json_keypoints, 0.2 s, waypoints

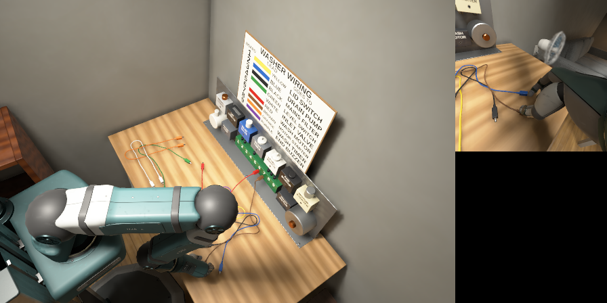R 322 -187 63, 48 13 -87, 26 -97 0, 15, tips 15 26 124, 15 67 125, 6 44 74. Base. Camera 110 -425 1134, 44 40 -80, 73 -68 7
{"arm": {"points": [264.1, -202.9, 167.5, 317.1, -170.5, 63.4, 326.0, -204.1, 63.3], "thumb": [15.1, 25.9, 124.3], "index": [15.0, 67.4, 124.9], "middle": [6.4, 44.0, 73.9]}, "base": [0.0, 0.0, 0.000]}

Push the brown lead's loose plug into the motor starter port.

{"arm": {"points": [262.8, -199.1, 141.0, 312.0, -166.0, 35.1, 321.9, -200.2, 35.1], "thumb": [15.3, 25.7, 124.4], "index": [14.9, 67.6, 124.9], "middle": [6.4, 43.9, 73.7]}, "base": [0.1, 0.0, 0.000]}
